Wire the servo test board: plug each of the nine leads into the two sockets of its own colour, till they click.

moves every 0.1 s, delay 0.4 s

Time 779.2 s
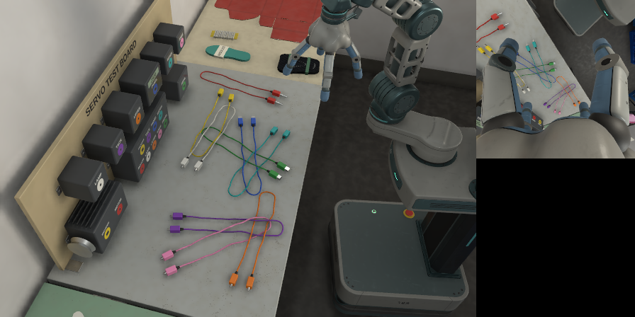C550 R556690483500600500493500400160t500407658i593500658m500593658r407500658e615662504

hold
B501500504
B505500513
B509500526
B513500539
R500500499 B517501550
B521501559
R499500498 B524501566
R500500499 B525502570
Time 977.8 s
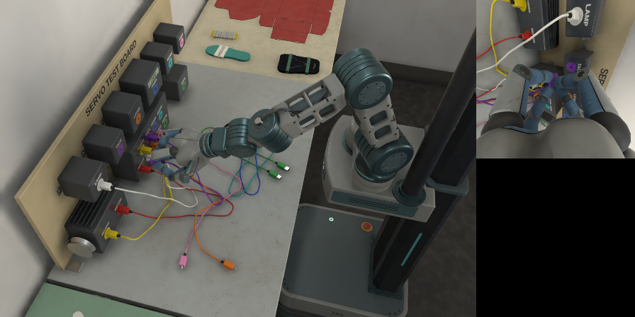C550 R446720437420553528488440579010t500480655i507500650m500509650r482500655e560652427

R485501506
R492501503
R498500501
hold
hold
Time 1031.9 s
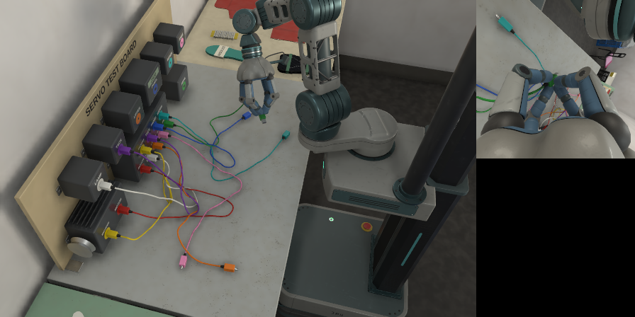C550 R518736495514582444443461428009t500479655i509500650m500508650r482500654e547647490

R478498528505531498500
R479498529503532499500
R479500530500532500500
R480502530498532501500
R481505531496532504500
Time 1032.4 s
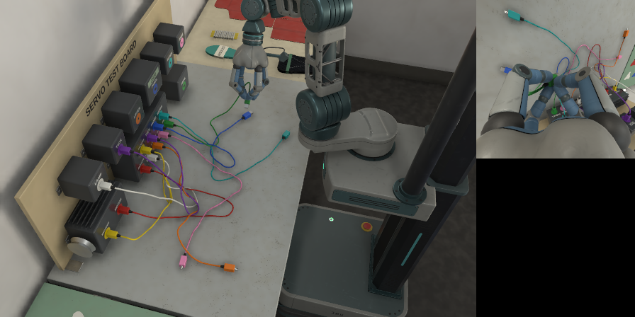C550 R507733509490592462411475463009t500479655i509500650m500507650r482500654e551645484

R482508530495531507500
R484510529494530510500
R486513528494529513500
R488515526494527516500
R490517525495526519500
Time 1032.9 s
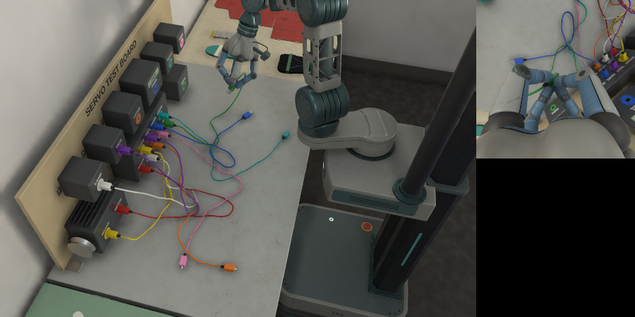C550 R495734525471592473405475519009t500479655i509500650m500507650r482500654e550646492

R491519524497525520500
R490519522499525520500
R488520519501523519500e502518518
R486522517502520516500e498523522
R483524513502515511500e492524525
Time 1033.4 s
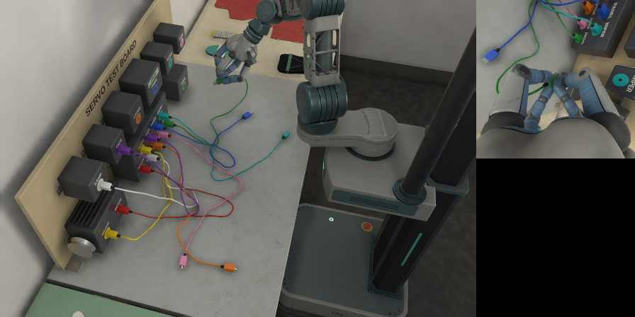C550 R486741542435575489440458569009t500479655i509500650m500507650r482500654e552649504

R479526511502510507500
R476526508
R476525505501501501500
R478521505501500501500
R480517504
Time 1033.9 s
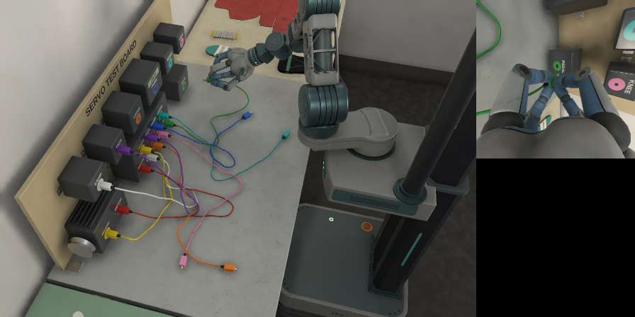C550 R478752553418555516481446582009t500479655i509500650m500507650r482500654e550660516

R483511503
R486505502
R492501502t500529481i470500474m500471474r540499466
Rt500525485i476500481m500476481r535499474
Rt500520489i482500487m500483487r529499480
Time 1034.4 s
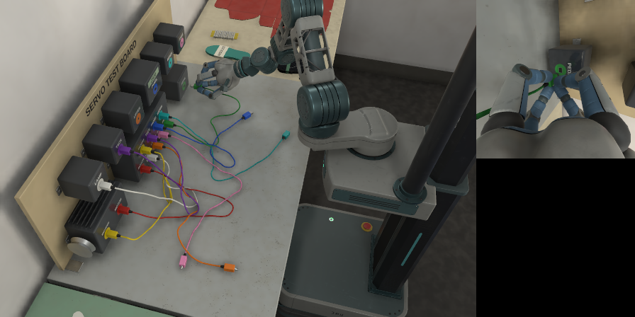C550 R468763556417552519484445582009t500479655i509500650m500507650r482500654e543668523

Rt500515493i489500493m500489493r522499487
Rt500513494i491500495m500492495r519499489
Rr519499489
Ri490500494r519499489
Rr520499489
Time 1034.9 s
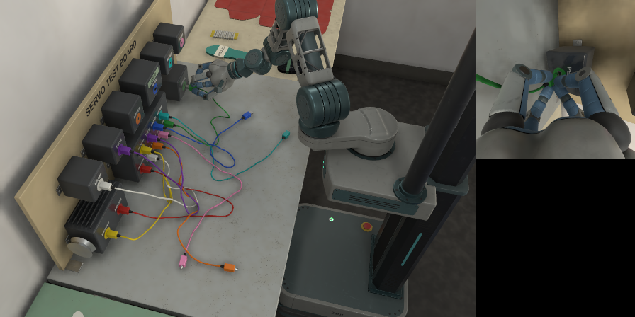C550 R464764557417552519484445582010t500479655i509500650m500508650r482500654e540670523

Rr520498489
Rr520498489
R498499501499501501500r520498488
R497499501r520498488
R497499501r520498488
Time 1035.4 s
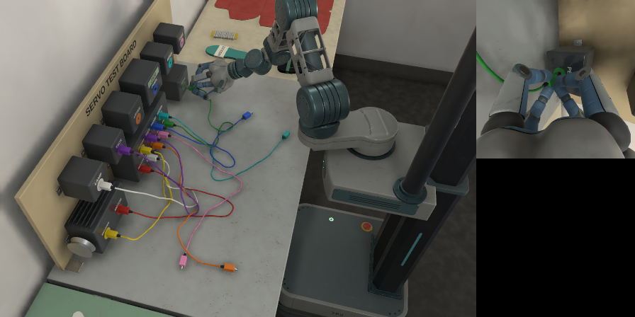C550 R464764557417552519484445582011t500478655i510500651m500509650r482500655e540670523

R497500501r520498488
R497500501r520498488
R497500501r520498489
R496499501r520498489
R496500501r519498489
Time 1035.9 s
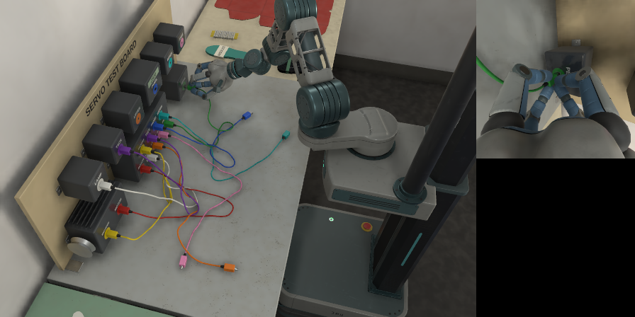C550 R463764557417552519485445582011t500478655i510500651m500509650r481500655e539670523

R497500501t500516492i487500492m500488492r522498487
Rt500514493i490500494m500491494r520498489
Rr520498489
Rr520498489
Rr520498489
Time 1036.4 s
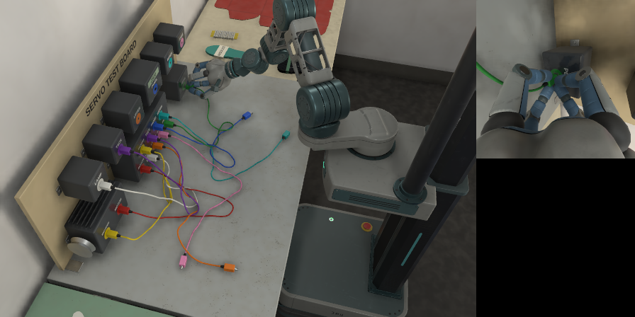C550 R461763558417552519485445582012t500478655i510500651m500509650r482500655e538670523

Rr520498488
Rr520498488
Rr520498488
Rr520498489
Rr520498489
Rr520498489
Rr520498488
Rr520498488
R499500500r520497488
R498500501499500501500r520497489
R496499502498500501500r520497489
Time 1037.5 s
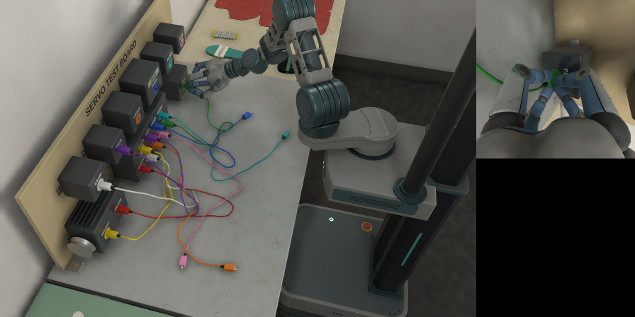C550 R461763558417552519485445582012t500478655i510500651m500509650r482500655e538670523

R495500503498501501500t500518491i485500490m500485490r525497484
R493500503t500521488i480500486m500481486r530498480
R493500502500500500500t500525485i476500481m500476481r534498475
R494500502t501528482i472500477m500473477r537498470
R492500503t501530480i469500472m500470473r541498465
R490499503t501531479i467500470m500469471r542498463
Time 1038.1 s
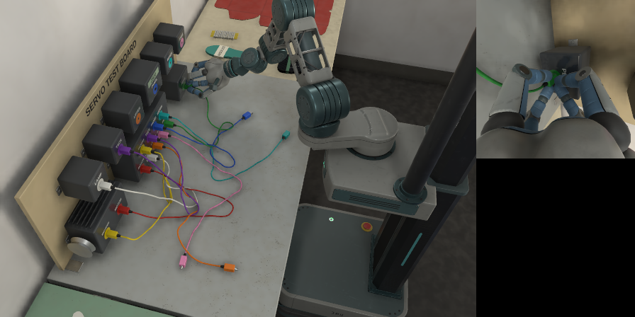C550 R460763558416551519486447584011t500478655i510500651m500509650r482500654e538671523

Rr542498463
hold
hold
R496500501500500501500t500530480i469500472m500470472r541500465
R500501500500500500500t500523487i476500481m500477481r532500477
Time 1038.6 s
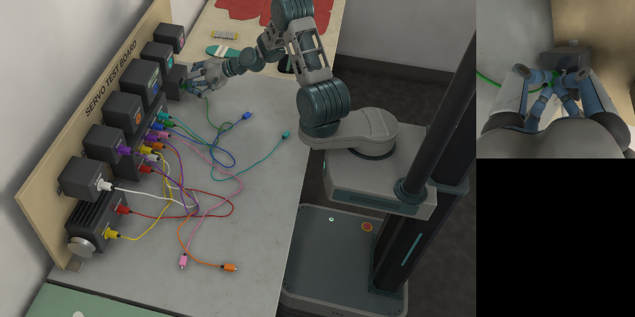C550 R459764558417553518485448584009t500479654i509500650m500507650r483500654e537671523

R501501499t500508496i491500494m500491494r512500493
R501501499501501502500t500499500i501500500m500501500r499500500
R501501499501501504500t500497500i503500500m500503500r497500500
R501502499501500504500t500496500i504500500m500504500r496500500
R502502498501500504500t500489501i515500503m500516503r488500501
R504501498501501505500t500487502i517500505m500519505r485500502
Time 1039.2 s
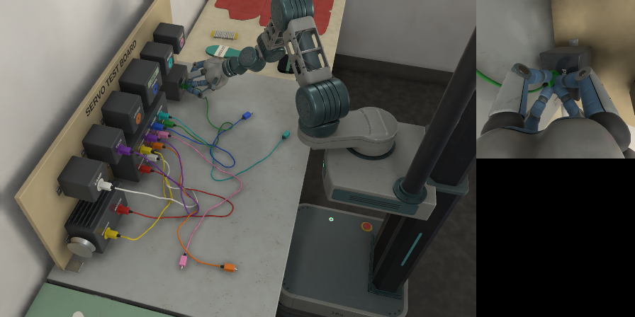C550 R459763558416552518486447584013t500477655i511500651m500509650r481500654e537671524

R506500498501501504500t500492502i516500505m500518505r487500502
R509499498t500501502i509500504m500510504r496500502
R515496496500500500500t500507498i492500498m500492498r511500497
R522492494500499497500t500503500i501500501m500501502r502500501
R529485493500500494500t500509497i488500496m500489496r512500496
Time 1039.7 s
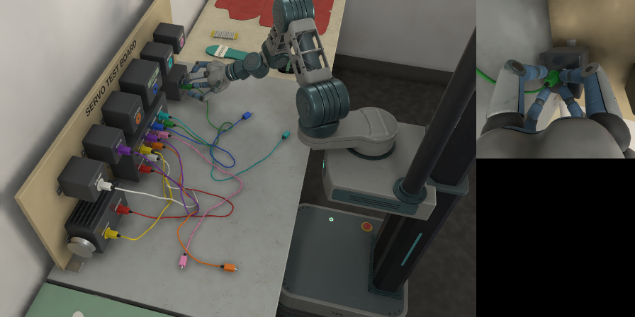C550 R460764558413545520490445583041t500465656i526500654m500525654r469500656e539674526

R531479491500502491500t500518493i475500487m500476488r525500488
R527481486498509487500t500498502i505500502m500505502r497500502
R520487483496518483500t500492504
R513493482494524482500r483500507
R510495485492527483500t500496501i509500503
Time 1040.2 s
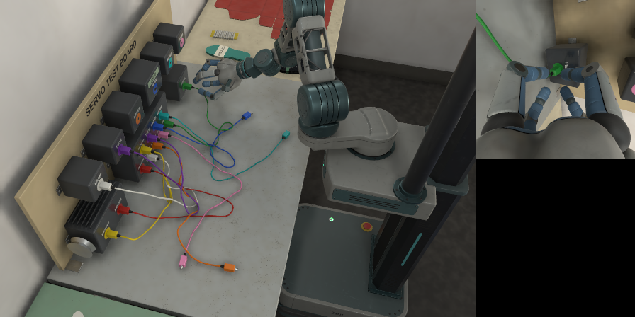C550 R473758554417551521488445583023t500477654i518500653m500519653r479500653e547664520

R509496487491528485500
R509495487491529487500
R510496486492531489500
R512497485493532492500
R513498483495532495500
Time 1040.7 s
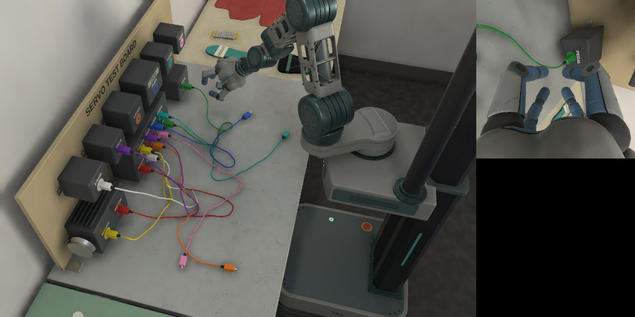C550 R482755546448575540508458590043t500469657i531500657m500531657r469500657e543649487

R513499482497532497500
R513500481500533498500e488509478
R513501480503533499500
R514502479507532499500
R513504479510531498500
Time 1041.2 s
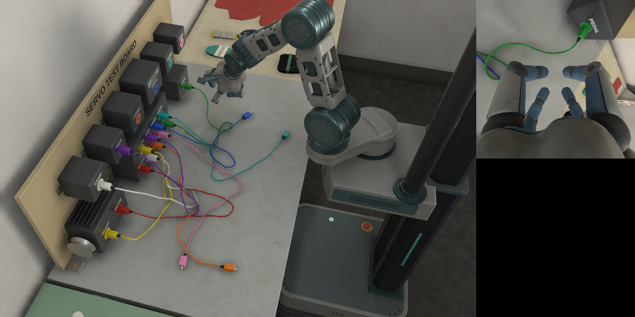C550 R489754539480585548548466581043t500469657i531500658m500531658r469500657e540648474

R511507479513530496500
R510508479515528494500
R509509480515527493500
R508510482515525492500
R506509485513522491500
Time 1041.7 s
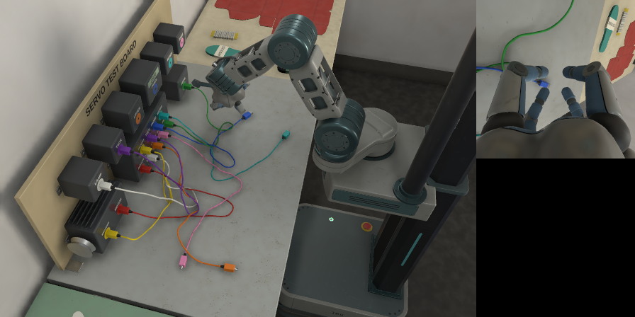C550 R498756528517578560584457533043t500469657i531500658m500531658r469500657e527657462

R505508487510518491500
R504506490507514493500
R503505493505510495500
R502503497
hold
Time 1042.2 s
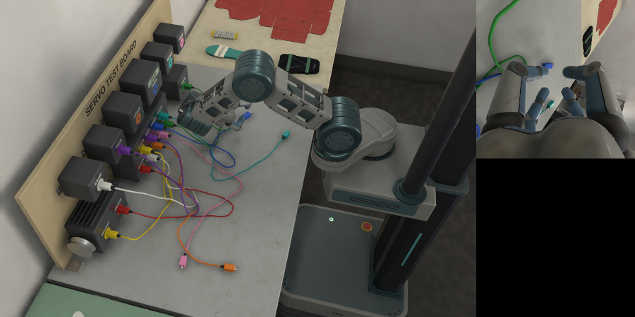C550 R502759519551560562582444488043t500469657i531500658m500531658r469500657e509674458

hold
hold
hold
hold
hold
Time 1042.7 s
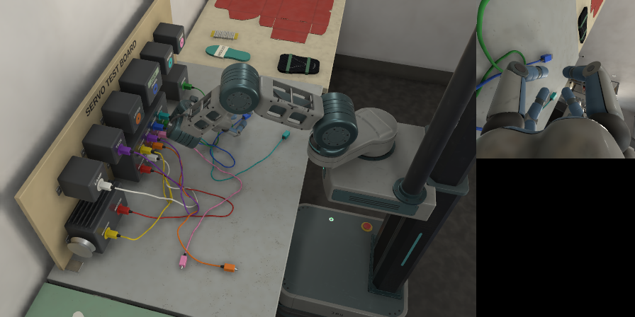C550 R503761517561553559576440475043t500469657i531500658m500531658r469500657e501684458

R500499501
hold
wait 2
R502505510500501500500e497499510
R505509520500502500500e494500519
R508512527500503500500e494502524
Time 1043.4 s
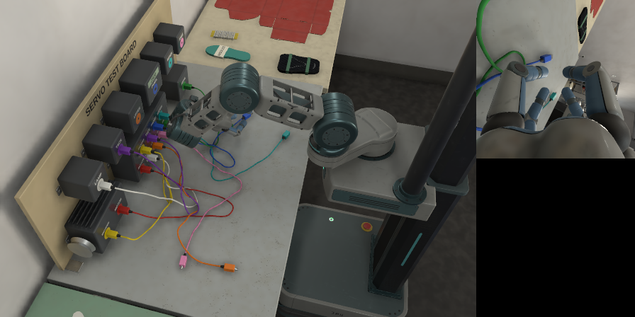C550 R503761517561553559576440475043t500469657i531500658m500531658r469500657e501684459

R508514526500502500500
R506513519
R504512513500501500500
R503512507
R503511504
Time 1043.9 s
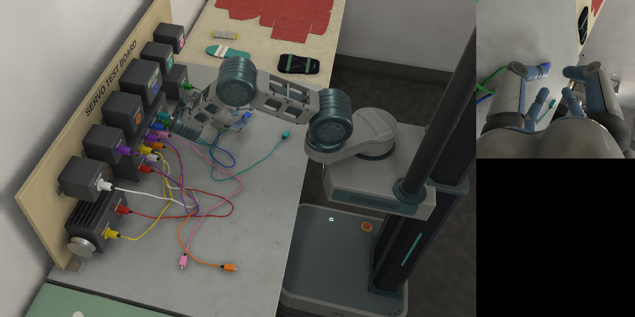C550 R506766526563553557575440473043t500469657i531500658m500531658r469500657e499685467

R502506502
R501503500t500505500i495500500m500495500r505500500
R499503499
R498504499t500504500
Rt500512495i480500491m500480491r519500492
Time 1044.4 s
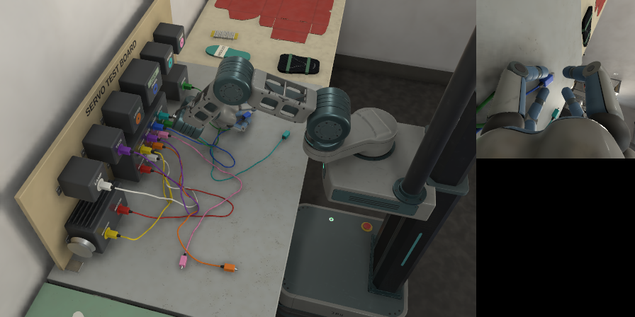C550 R508771530564553556574440472043t500469657i531500658m500531658r469500657e498688471

Rt500522488i466500480m500466480r533500481
Rt500498501i503500501m500503501r497500501
Rt500494503i508500507m500508507
R500500500
Rt500497501i501500503m500501503
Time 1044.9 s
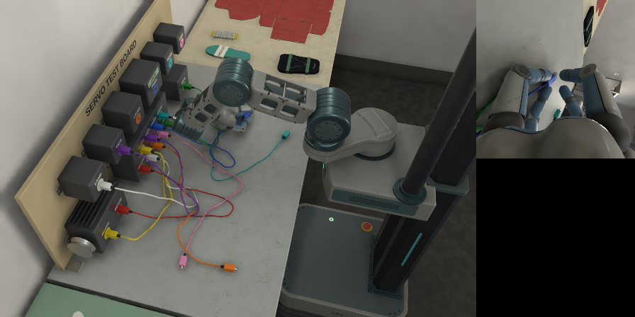C550 R508772530564553556575440472021t500478655i518500654m500518654r479500655e498689471

Ri497500501m500497501r498500501
Rt500506498i490500495m500490495r509500497
Rt500520490i470500480m500470480r530500483
Rt500532479i457500462m500457462r546500465
Rt500526483i468500473m500468473r538500472
R500499500t500520489i476500482m500476482r530500481
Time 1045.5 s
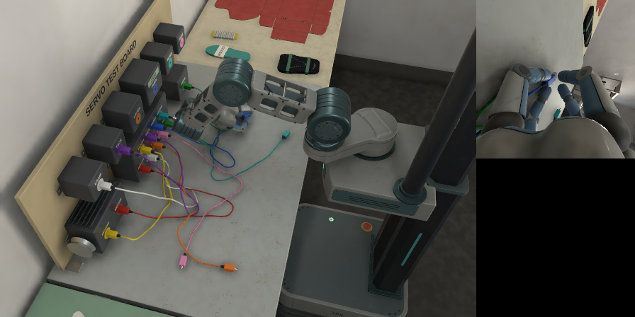C550 R508772530564553556575440472024t500475657i519500657m500518657r475500657e498689471

R500494500t500514493i483500489m500483489r523500487
R500488499t500513495i485500491m500485491r520500489
R498481497t500513494
R496476496
R495476496
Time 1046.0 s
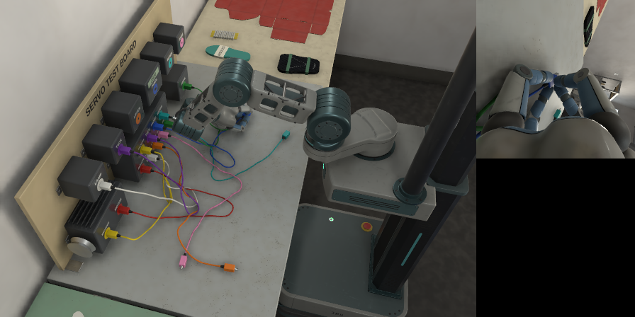C550 R508772530564553556575440472009t500480654i508500652m500508652r481500655e498689471

R496480496
R497488498
R498496499501500500500
hold
hold
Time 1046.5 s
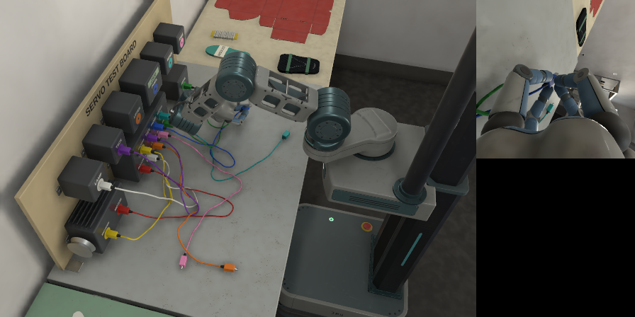C550 R506762529563553556575440472011t500479655i509500653m500509653r480500655e500683469

R499489499498497502500
R497476497496493504500
R495464494494487506500t500516491i481500487m500481487r523500486
R492458493493482507500t500514493i484500490m500484490r521499489
R489459491491477507500t500516492i481500487m500482487r523499486
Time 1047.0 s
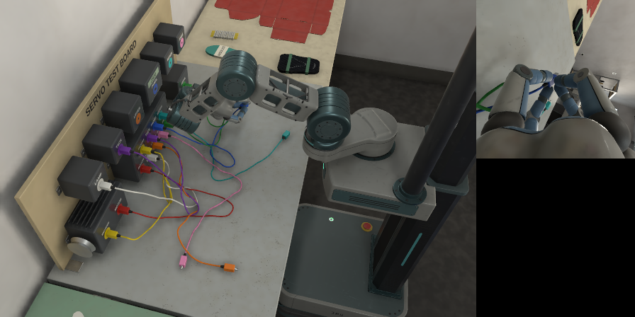C550 R505759528563553557575440472011t500479655i509500653m500509653r480500655e501680468

R487465489489473507500t500519490i477500483m500477483r529499482
R485474488489471506500t500515492i482500487m500482487r524499486
R484481488489471504500t500519490i477500483m500477483r529499482
R483486488490470502500t500522487i473500479m500473479r533499477
R482488488491469502500t500526484i469500473m500469473r538499472
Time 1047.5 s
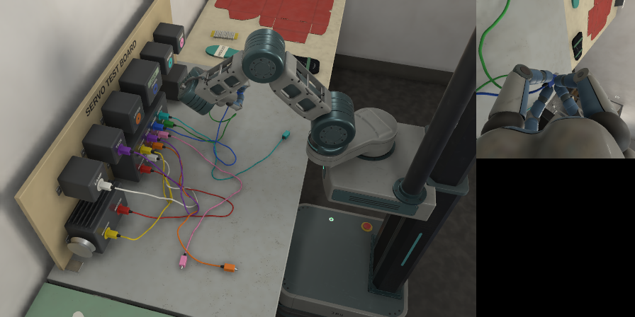C550 R501742525541565564585447500010t500480655i509500653m500509653r480500655e518660461

R481488487493469501500t500529481i465500468m500465468r541499467
R481489486495469500500t500531478i462500463m500462463r544500461
R480491485498469500500
R481491485500469502500
R482490484503469503500r544499462
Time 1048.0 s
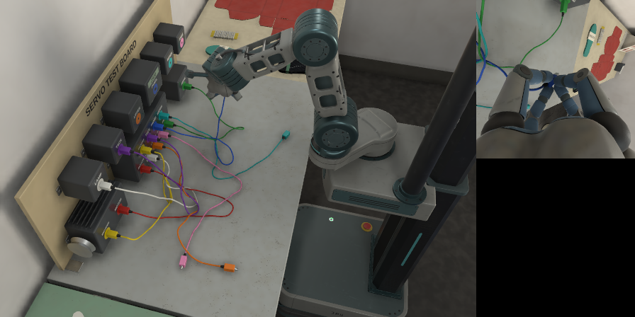C550 R491732519500579561572458555009t500480655i509500652m500508652r481500655e544646457

R483490484505469505500
R484490484507470507500
R485490485508471510500e526502494
R487491486508472513500e520503489
R487492486507473514500e509502487
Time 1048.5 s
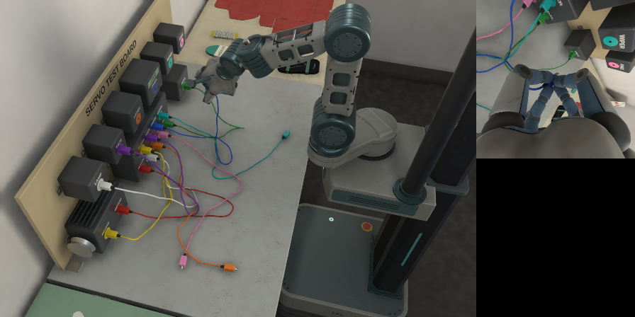C550 R479726509463579549526458587008t500481654i508500652m500508652r481500655e564643456

R484493490506477514500e493500493
R480494495504481512500e479498504
R473497501502488508500e471497515
R468500507501494504500e468499520
R470503508e472501518
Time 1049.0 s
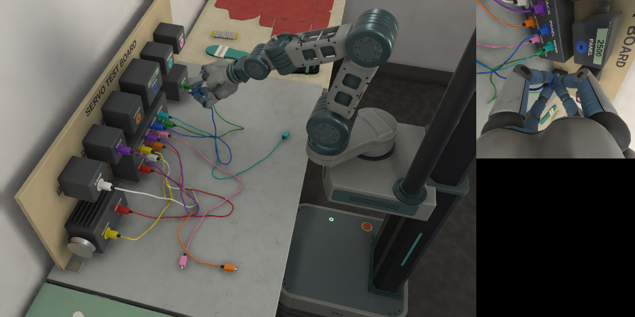C550 R471722501430563533493448585008t500481654i508500652m500508652r481500655e572644452

R475504507e478503514
R480502506
R485502504
R492501502
Rt500526483i467500471m500467471r539499469
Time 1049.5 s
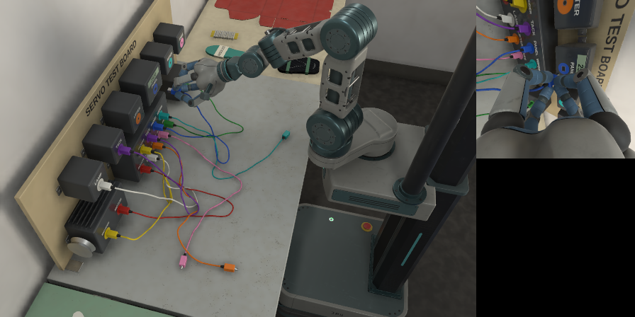C550 R456720502418553521483442580008t500481654i508500652m500508652r481500655e559643458

Rt500522487i473500478m500473478r533499476
Rt500517491i479500485m500479485r527499483
Rt500512494i485500490m500485490r520499488
R498501501r521499488
R496501501t500513494r521499488
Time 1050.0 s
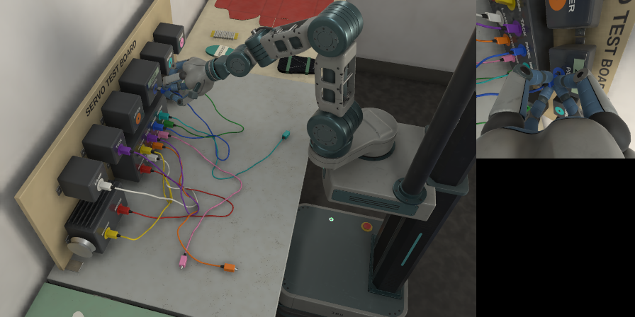C550 R450721504418553521484442580009t500480655i508500652m500508652r481500655e553644462

R495500501
R496499501r521499488
R497500501r521499489
R497500501r521499489
R496499501r521499488
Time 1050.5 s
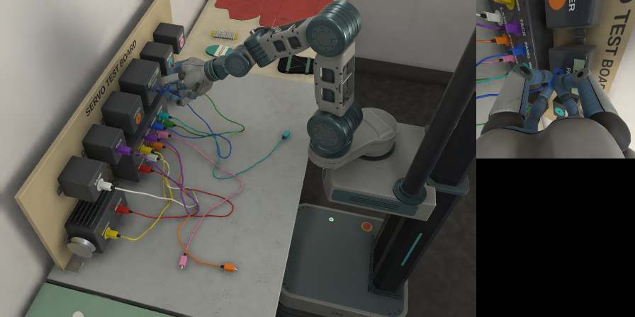C550 R448721504418553521484442580011t500479655i509500653m500509653r480500655e552644462

R495499501t500517491i479500486m500479486r526499484
R495500501t500521488i474500481m500475481r531499479
Rt500524486i470500476m500470476r536499475
Rt500527483i467500471m500467471r539499470
Rt500530480i464500465m500464465r543499464
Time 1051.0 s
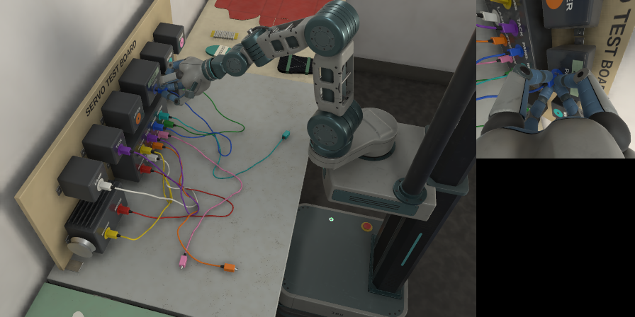C550 R447721504418553521483442580011t500479655i509500653m500509653r480500655e551644463

Rt500531479i462500463m500462463r544499462
R495499501r544499462
R493499502r544499462
R492500502
R491499502
R490499502
R489499503r544499462
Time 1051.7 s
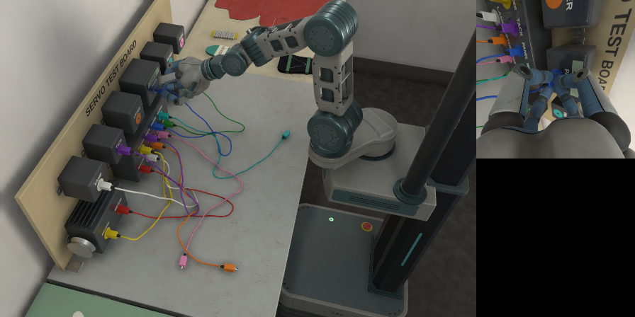C550 R447721504418553521483442580008t500480654i508500652m500508652r481500655e551644463

R487499503501499501500
R488500503
hold
hold
R495500501500500501500t500529481i464500467m500465467r542500466
